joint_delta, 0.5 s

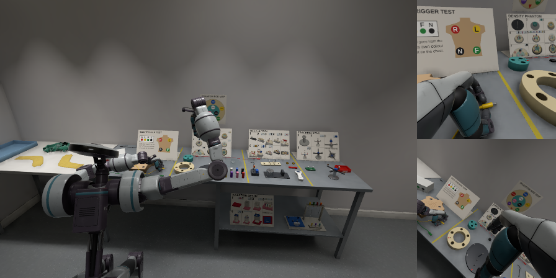R joints 56 100 34 101 103 -104 17, 472 -565 463, 0 0 -100, 100 0 0, 119, tips 21 -13 152, 30 130 154, 6 130 155. L joints 109 15 -77 103 42 -69 93, 721 -273 -1, -5 -50 -87, -99 11 0, 9, tips 24 -37 133, 26 -80 135, 9 -54 93. Torso joints 285. Base. Camera -897 -499 949, 92 -11 -38, -12 -99 1

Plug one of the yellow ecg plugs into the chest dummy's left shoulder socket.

R499500500499500501500500 L498499499499498500501492t500496501i501508500m500500500 B500500500
